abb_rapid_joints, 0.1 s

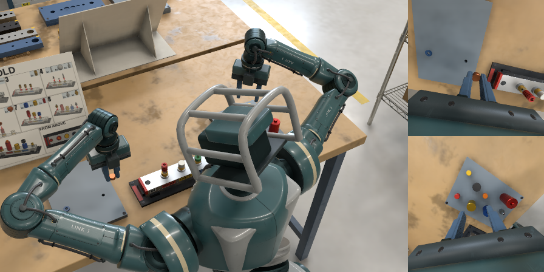R joints 125 74 -94 115 -67 113 -78, 341 -341 146, 0 0 -100, -83 -55 0, 48. L joints 119 46 -98 117 114 -92 59, 371 159 95, 1 -1 -100, -19 -98 0, 17. Torso joints 255. Base. Camera -429 535 1138, 52 -47 -72, -64 -76 3
T_ROB_R: MoveAbsJ [125.4,74.2,-93.5,115.0,-67.2,113.1,-78.4], vmax, fine, tool0;
T_ROB_R: g_MoveTo 47.9;
T_ROB_L: MoveAbsJ [119.3,45.5,-97.7,117.0,114.0,-92.3,59.5], vmax, fine, tool0;
T_ROB_L: g_MoveTo 17.5;
Set_torso [254.6];
Set_base [0.0,0.0,0.0];

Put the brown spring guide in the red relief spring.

T_ROB_L: MoveAbsJ [122.8,38.6,-96.2,115.6,119.2,-91.8,65.0], vmax, fine, tool0;
T_ROB_L: g_MoveTo 0.0;
Set_base [-0.1,0.0,0.0];
